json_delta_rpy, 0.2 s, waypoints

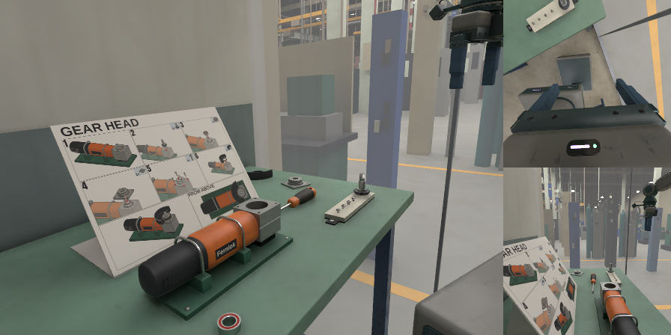R 321 -172 299, 0 -1 -100, 0 -100 1, 110. Base. Camera -12 522 313, 85 -46 -25, -49 -87 -6

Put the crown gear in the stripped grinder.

{"arm": {"position": {"x": 24.7, "y": 2.5, "z": -9.1}, "rotation": {"roll": -1.7, "pitch": 0.6, "yaw": 2.0}}, "base": {"forward": 0.1, "left": 0.0, "turn_left": 0.0}}
